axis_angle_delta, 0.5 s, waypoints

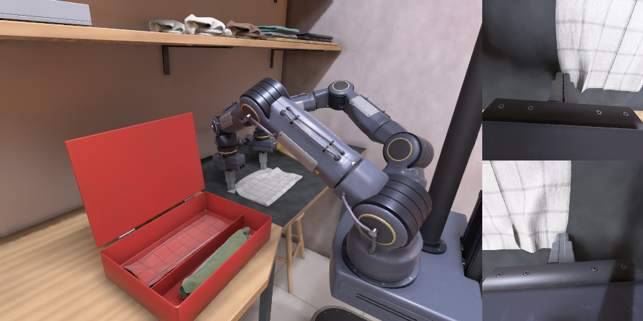R 561 -206 14, -12 0 -99, 99 -1 -12, 0. L 565 22 14, -13 0 -99, -99 1 13, 0. Base. Camera 56 736 471, 51 -77 -38, -83 -56 2

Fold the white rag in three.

right position: 0.2 0.0 0.6; rotation: 0.02 -1.00 0.00 1.8; gripper: 1.3
left position: 0.2 0.0 0.6; rotation: 0.04 -1.00 -0.02 2.1; gripper: 1.2
base: 0.0 0.0 0.0
